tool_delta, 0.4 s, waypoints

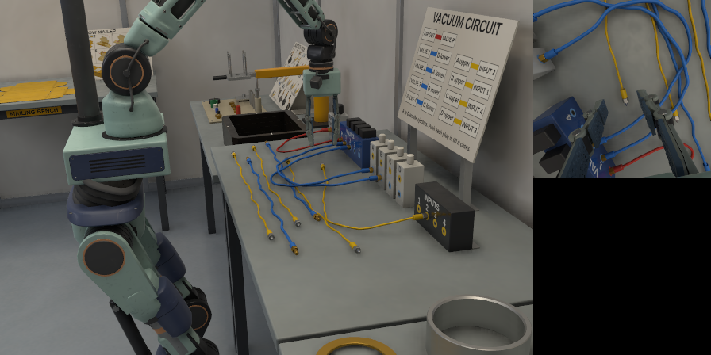R 129 467 1594, 0 100 -1, -100 0 -1, 49. Base. Camera 564, -2 34 94, 100 5 0

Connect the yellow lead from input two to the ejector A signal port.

R491502505500499498500 B500500500
